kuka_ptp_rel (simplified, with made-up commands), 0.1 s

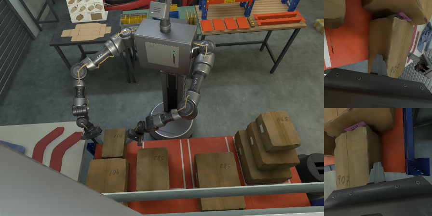R joints 82 37 -122 63 -23 23 -74, 667 -303 85, 27 47 -84, 46 -83 -32, 0. L joints 71 2 -106 68 -24 -16 -19, 608 -125 81, 37 -57 -74, 12 -75 64, 0. Torso joints 831. Base. Camera 1008 331 1318, -50 -21 -84, -31 95 -6

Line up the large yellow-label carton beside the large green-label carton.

R: PTP_REL {A1 1.58, A2 0.72, A3 0.54, A4 2.72, A5 -1.30, A6 -1.71, A7 1.35}
L: PTP_REL {A1 1.60, A2 1.19, A3 0.71, A4 2.09, A5 -1.95, A6 0.20, A7 0.83}
